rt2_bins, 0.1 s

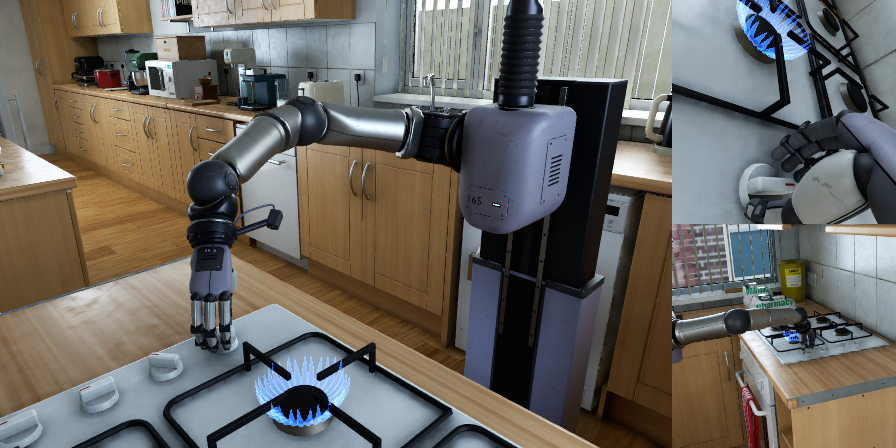R 632 -72 949, 0 0 -100, 62 78 0, 35, tips 12 15 104, 18 63 105, 3 64 106, -11 63 103. Camera 910 457 1306, -63 -70 -34, -73 68 -2

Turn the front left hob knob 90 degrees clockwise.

0 128 128 128 128 128 128 142 128 128 128 128 128 128 128 128 128 128 128 128
